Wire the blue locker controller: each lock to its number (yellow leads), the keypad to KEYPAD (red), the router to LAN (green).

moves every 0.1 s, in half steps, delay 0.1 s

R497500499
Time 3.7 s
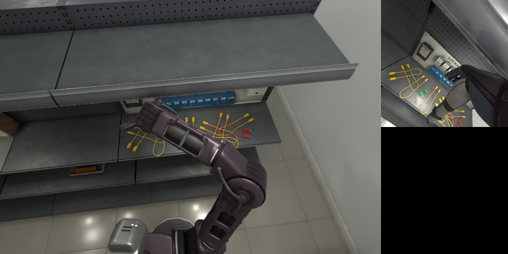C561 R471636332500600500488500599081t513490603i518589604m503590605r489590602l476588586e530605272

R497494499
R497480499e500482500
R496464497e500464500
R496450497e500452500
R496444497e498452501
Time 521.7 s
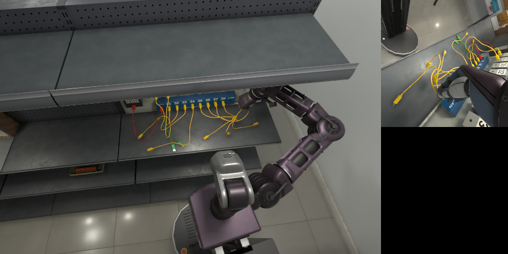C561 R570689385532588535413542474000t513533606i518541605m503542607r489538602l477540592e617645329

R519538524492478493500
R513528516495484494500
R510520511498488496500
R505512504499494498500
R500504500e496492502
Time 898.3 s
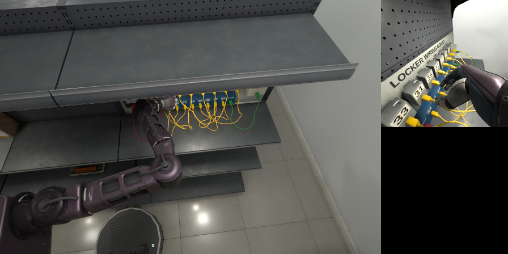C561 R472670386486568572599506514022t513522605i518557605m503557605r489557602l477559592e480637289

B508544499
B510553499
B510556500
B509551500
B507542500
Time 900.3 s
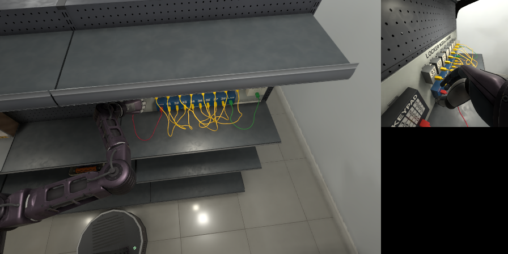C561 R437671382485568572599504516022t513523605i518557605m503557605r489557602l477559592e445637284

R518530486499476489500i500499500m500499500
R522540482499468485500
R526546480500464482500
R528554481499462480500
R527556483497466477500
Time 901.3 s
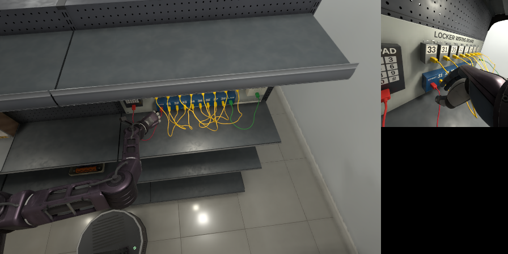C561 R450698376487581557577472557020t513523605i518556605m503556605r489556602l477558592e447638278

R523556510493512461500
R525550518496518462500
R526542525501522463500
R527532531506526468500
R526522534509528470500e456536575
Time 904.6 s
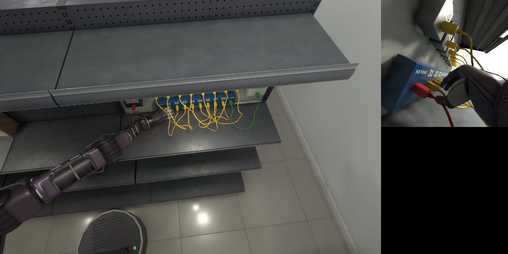C561 R469713394551568553571432518020t513523605i518556605m503556605r489556602l477558592e422658315

R498496496
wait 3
Rt500505500i500496500m500495500r500494500l500495500
hold
Rt500505500i500496500m500495500r500494500
Rt500505500i500496500m500495500r500494500l500495500
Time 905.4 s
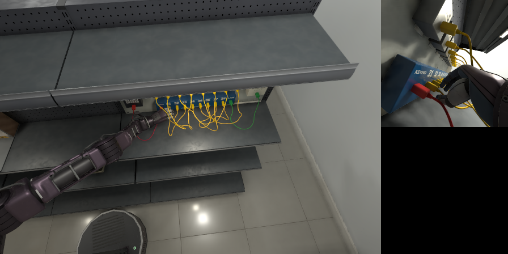C561 R469713394551568553571432518012t513527605i518552605m503552605r489551603l477554592e422657314

Rt500505500i500496500m500495500r500494500
Rt500505500i500496500m500495500r500494500l500495500
Rt500506500i500495500m500495500r500494499l500495500
Rt500506500i500495500m500495500r500494499l500495500
Rt500507499i499500500m500495500r500495500l500495500
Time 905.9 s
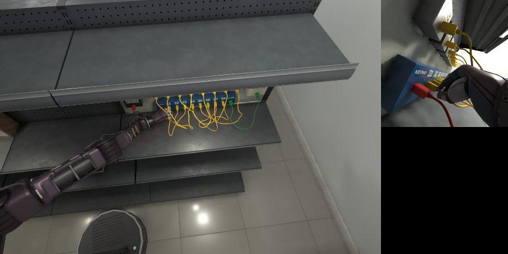C561 R469713394551568553571432518001t512533605i518548606m503545605r489543602l477547592e422657314

Rt501508499m500494500l500495500
Rt501510498i500495499m500498499l500495500
Rt502513496i500492498m500497498
Rt502515496i500491498m501495497
Ri499492498
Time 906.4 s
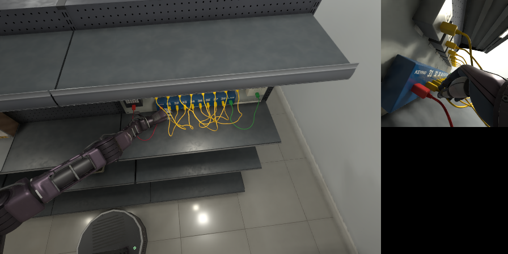C561 R469713394551568553571432518000t511534606i518546606m503544607r489539603l477540592e422657314

hold
Ri499492498
hold
Rm500493497
R497500504
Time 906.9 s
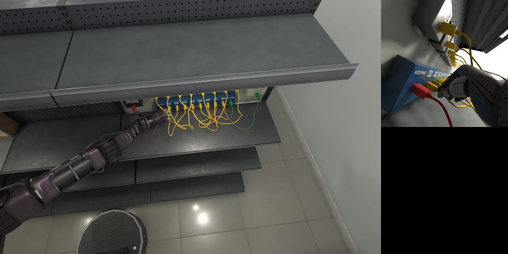C561 R469713394551568553571432518000t512534606i517545606m504544607r489539603l477540592e423657314

R497502506
R493502508
R492504511
R492504511t503516495i500492497
Rt503517495m501493497
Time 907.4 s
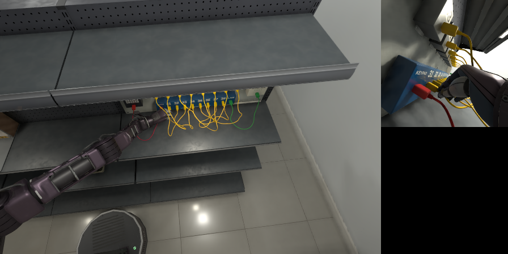C561 R469713394552567553571432518000t511534606i517544606m503543607r489539603l477540592e421658315

Rt503518494i500491497
Rt503519494
Rt503521493i499491496m500492496
R492504511i499492497
R490506516t503515496i499495498m500494497
hold
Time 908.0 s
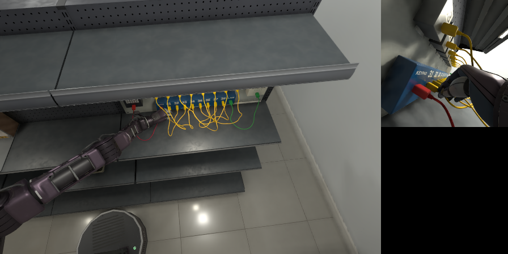C561 R469713394552567553571432517000t510534606i518542605m502543607r489539603l477540592e421659315

R490506516
Rm502494498
R489506514
Rt503516495i500495498
Rt503518495m500493497
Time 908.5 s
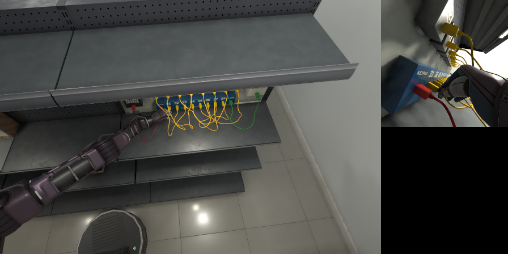C561 R469713395552567552571432517000t510534606i517541605m503542607r489539603l477540592e420659316

Rt503519494i500494498
R490506516t504520494i500494498
R490508519t504522493i500493497m501493496
R490508521t504520494i500494498m502493497
Rt504516496i500496499m502494498
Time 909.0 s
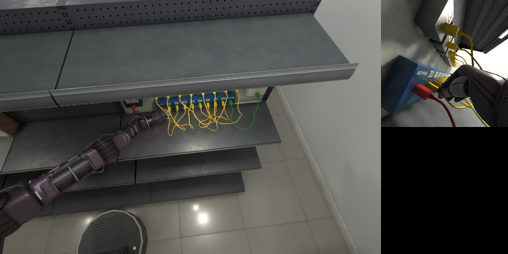C561 R469713395552567552571431517000t510533606i517540605m502542607r489539603l477540592e419660316

hold
Rm500494497
hold
R488508520t503518495i500496499
Rt504519494i500495498m501494497
R486506521t503516496i500496499
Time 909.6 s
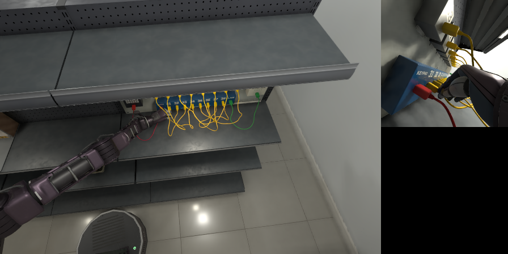C561 R469713395552567552571431517000t510533606i517540605m502542607r489539603l477540592e419660317

R486506521m501495497
R486504521
hold
hold
R490506519
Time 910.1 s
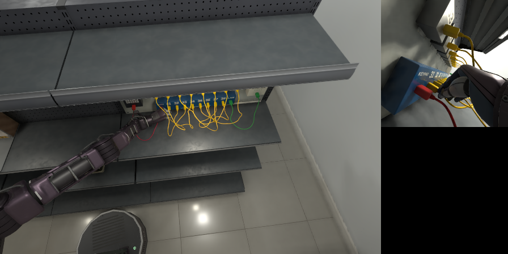C561 R468713395552567552571432517000t510533606i517540605m502542607r489539603l477540592e419660317

hold
hold
R491504514
R495502507
R499500503t503512497i500499500m501497498r500502500l499502500
R501500497t503501499i500507501m501505499r499510501l498508501
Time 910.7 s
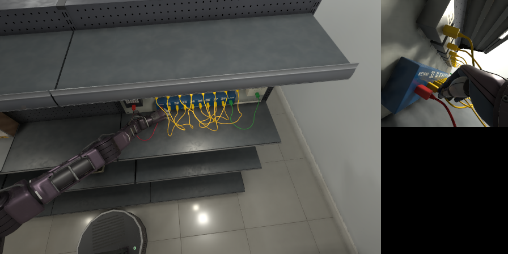C561 R468713395552568553571432518000t510533606i517540605m502542607r489539603l477540592e420659316

R501500497t502491499i501514501m501513500r500513500l499516500
R502500499t502488499i500511500m501514500r500513500
R502500499t501488499i500515499m500512499r501508499
Rt500494499i500514498m500504498r501506500l501505500
R498498496i500508499m500500499
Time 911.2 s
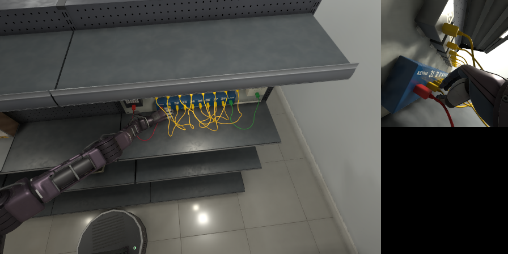C561 R469713395551568553571432518020t513523605i517554605m503557606r489554602l476556592e422658315

Ri500501500
Ri500497501r500501500
R500498496
hold
hold
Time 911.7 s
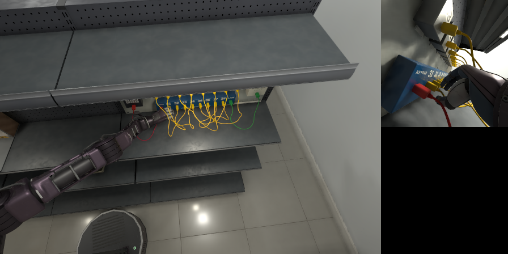C561 R469713394551568553571432518021t513523604i518557605m503556605r490556602l477558592e422658314

R497498495
R495496491
R494494488
R493494486
R491494482
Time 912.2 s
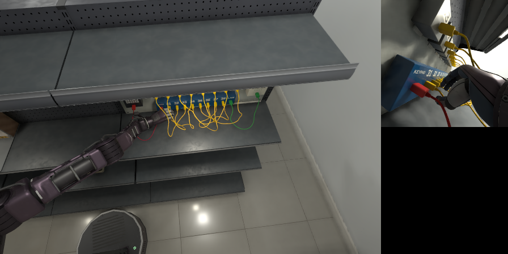C561 R469713393551568553571432518021t512523604i518556605m503556605r490556602l477558592e424657314

R486494482
R487494484
R488494486
R489496488
R491496491
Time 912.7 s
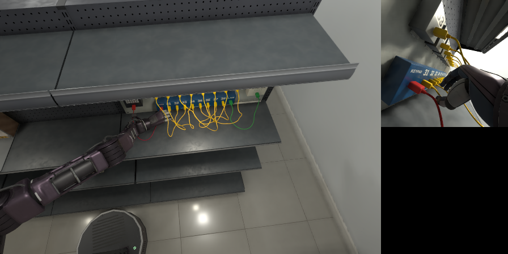C561 R466712389551568553571432518021t512523604i518556605m503556605r490556602l477558592e427654311

hold
R496498497
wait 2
R495498494499496503500
R492498489497490506500
R488498481495484512500
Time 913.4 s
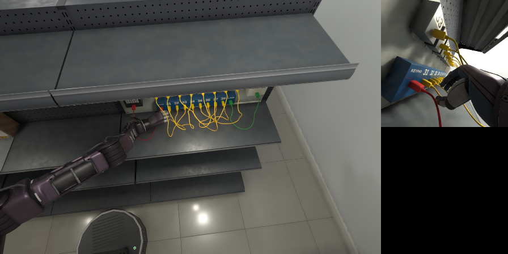C561 R465712388548569554572434521021t512523604i518556605m503556605r490556602l477558592e430652309

R484498477495478516500
R479496468493472522500
R476490463490468523500
R476478458485468515500
R478466457481470503500
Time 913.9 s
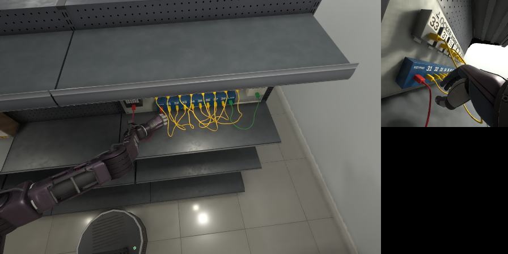C561 R459710380524580556574448543021t512523604i518556605m504556605r490556602l477558592e440644295

R478456453477472490500
R477450451476476481500
R473448449480478479500
R473450449486482482500t500497500i500502500m500503500r500503500l500503500
R471454448493484490500
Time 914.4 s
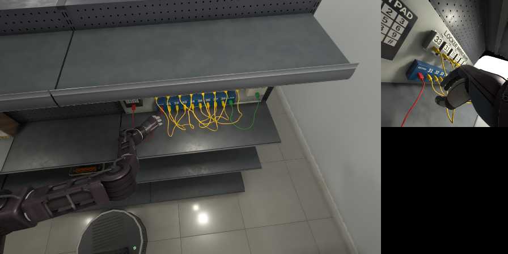C561 R454700369524585546557449564021t512522604i518556605m504556605r490557602l477558592e446637281

R467460445499486498500t500495500i500505500m500505500r500505500l500505500e514488427
R464466444505488504500
R462470443510490511500t500495500i500506500m500505500r500505500l500505500
R461474442512490514500
R459478443512490519500t500494500i500505500m500505500r500505500l500506500
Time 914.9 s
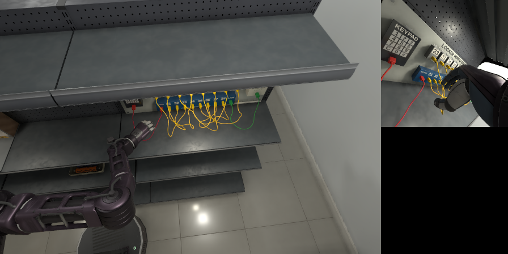C561 R446691355518584551551448568034t512516604i518563605m503563605r490563603l477565592e449633264

R457480443512492519500
R456482446514492518500t500494500i500505500m500505500r500506500l500505500
R459486451513492516500m500504500
R463488459509492513500t500495500i500505500m500505500r500505500l500504500
R471492470506494508500m500504500
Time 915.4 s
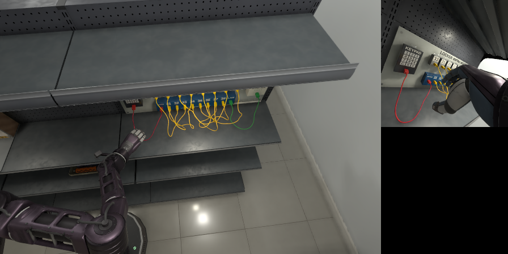C561 R436686341501579561554448567047t512509604i518569605m503569605r490570603l477572592e448632247

R478494480505496504500t501495500i500505500m500505500r500504500l500503499
R488498490m500504500r500504500l500503499
R494498497t500495500i500504500m500504500r500505500l500504498
Rt500496500i500504500m500504500r500504500l499506498
hold
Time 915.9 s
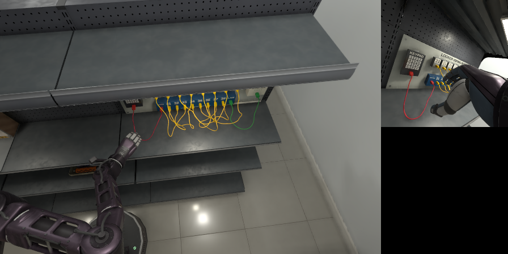C561 R432685337497578563554448567061t513502604i518576605m503576605r490577603l477576591e446632240

hold
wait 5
R496500502
R496502505
hold
hold
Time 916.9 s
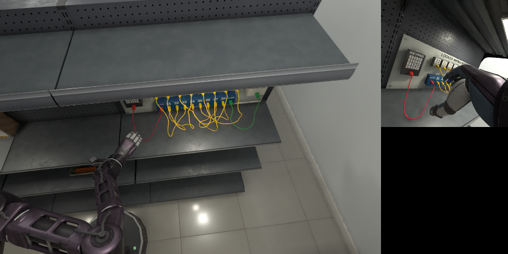C561 R432685338498578563554448567064t513501604i518578605m503578605r490578603l477580590e446632241

hold
hold
hold
hold
hold
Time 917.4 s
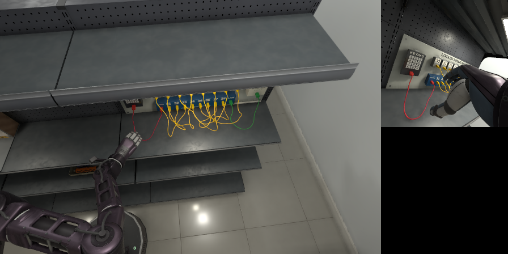C561 R432685338497578563554448567064t513501604i518578605m503578605r490578603l477580590e446632241

hold
hold
hold
hold
hold
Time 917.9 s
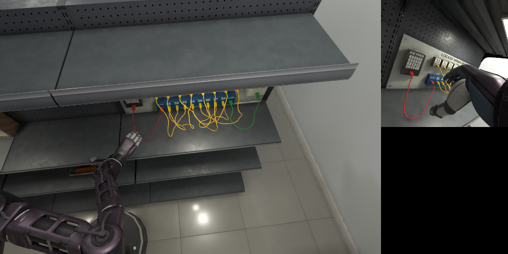C561 R432685338497578563554448567064t513501604i518578605m503578605r490578603l477580590e446632241

done
